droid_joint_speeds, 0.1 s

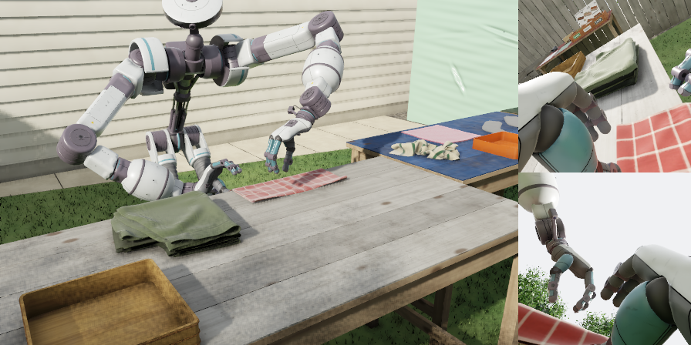R joints 84 49 -106 110 -88 -84 132, 667 -103 820, 95 31 -6, 5 2 100, 68, tips 21 13 153, 30 102 155, 6 102 155. L joints 143 29 -133 90 -10 23 106, 803 -9 898, 6 -21 -98, -26 94 -22, 42, tips 21 -27 153, 30 -90 154, 6 -89 155. Torso joints 370. Base. Camera 2004 -803 1383, -81 48 -33, 52 86 -2

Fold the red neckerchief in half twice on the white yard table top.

[0.00, 0.00, 0.00, 0.00, 0.00, 0.00, 0.00, 0.43, 0.000, 0.000, 0.000, 0.000, 0.000, 0.000, 0.000, 0.000, 0.000, -0.09, -0.54, -0.07, -0.50, -0.10, 0.53, -0.01, 0.65, 0.000, 0.000, 0.000, 0.000, 0.000, 0.000, 0.000, 0.000, 0.000, 0.000, 0.000, 0.000, 0.00]
